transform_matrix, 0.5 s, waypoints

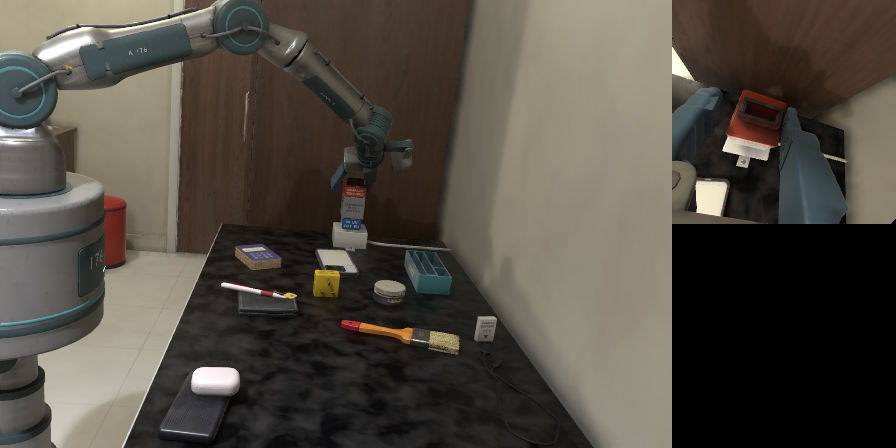R 712 454 981, 9 72 -68, 99 -1 12, 71. Base. Camera 510 -1117 1309, 8 96 -27, 99 -6 10
matrix: -0.081 0.993 0.088 0.712 0.690 -0.008 0.723 0.454 0.719 0.119 -0.685 0.981; gripper: 0.071
base: 0.000 0.000 0.000

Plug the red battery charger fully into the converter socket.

matrix: -0.077 0.993 0.087 0.713 0.687 -0.010 0.726 0.447 0.722 0.116 -0.682 0.989
